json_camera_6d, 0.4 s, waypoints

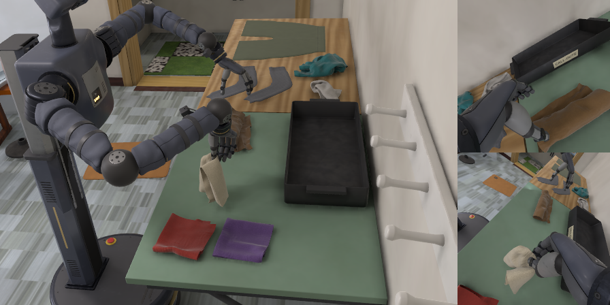R -42 17 1524, -11 90 42, 19 -40 90, 0, tips 18 48 121, 17 62 126, 3 54 123, -13 51 122, -28 54 109. L 27 -238 1924, 5 93 37, -99 -2 17, 88, tips 15 5 124, 21 -98 125, 4 -98 125, -13 -99 121, -27 -97 106. Base. Camera 1019, -6 -83 -55
{"right": {"position": [-0.042, 0.017, 1.524], "rotation": [-0.976, -0.176, 0.128, 0.190, -0.401, 0.896], "gripper": 0.000, "thumb": [0.018, 0.048, 0.121], "index": [0.017, 0.062, 0.126], "middle": [0.003, 0.054, 0.123], "ring": [-0.013, 0.051, 0.122], "little": [-0.028, 0.054, 0.109]}, "left": {"position": [0.027, -0.238, 1.924], "rotation": [-0.161, 0.372, -0.914, -0.986, -0.017, 0.167], "gripper": 0.088, "thumb": [0.015, 0.005, 0.124], "index": [0.021, -0.098, 0.125], "middle": [0.004, -0.098, 0.125], "ring": [-0.013, -0.099, 0.121], "little": [-0.027, -0.097, 0.106]}, "base": [0.000, 0.000, 0.000]}

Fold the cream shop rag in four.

{"right": {"position": [-0.045, 0.034, 1.502], "rotation": [-0.965, -0.215, 0.150, 0.192, -0.191, 0.963], "gripper": 0.000, "thumb": [0.020, 0.075, 0.105], "index": [0.020, 0.036, 0.116], "middle": [0.004, 0.048, 0.121], "ring": [-0.013, 0.051, 0.122], "little": [-0.028, 0.054, 0.109]}, "left": {"position": [0.028, -0.239, 1.923], "rotation": [-0.161, 0.371, -0.914, -0.986, -0.017, 0.167], "gripper": 0.088, "thumb": [0.015, 0.003, 0.124], "index": [0.021, -0.098, 0.125], "middle": [0.004, -0.097, 0.125], "ring": [-0.013, -0.098, 0.122], "little": [-0.028, -0.098, 0.105]}, "base": [0.000, 0.000, 0.000]}
